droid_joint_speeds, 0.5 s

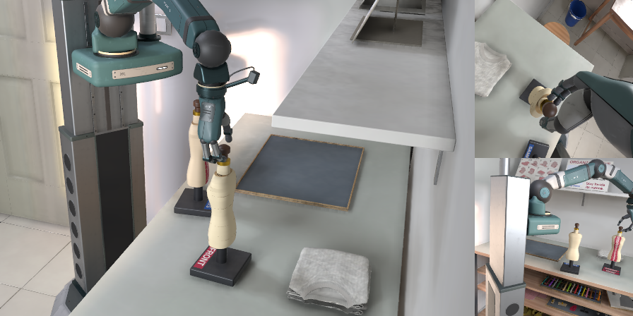R joints 7 57 54 69 57, 703 -43 334, -27 54 -80, 35 -72 -60, 36, tips 15 22 124, 24 72 125, 6 73 126. Torso joints 827. Base. Camera 1679 -737 861, -73 55 -42, 59 81 3

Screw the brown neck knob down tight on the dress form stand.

[-0.09, 0.31, -0.58, 0.28, -2.08, 0.62, 0.000, 0.000, 0.000, 0.000, 0.000, 0.000, 0.000, 0.000, 0.000, 0.000, 0.000, 0.000, 0.000]
